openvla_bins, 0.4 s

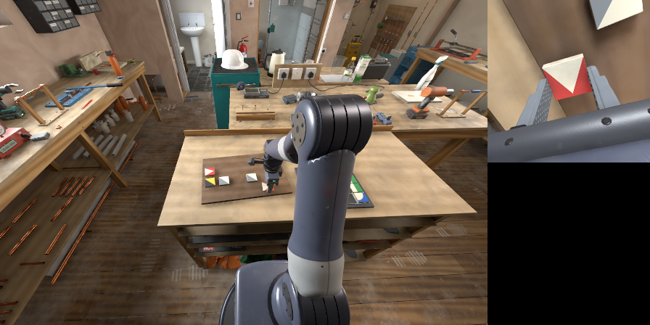R 113 104 772, 0 68 73, -6 -73 68, 47. Base. Camera 674, 0 -69 -72

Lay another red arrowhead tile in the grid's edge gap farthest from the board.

168 120 111 128 95 94 95 128 128 128
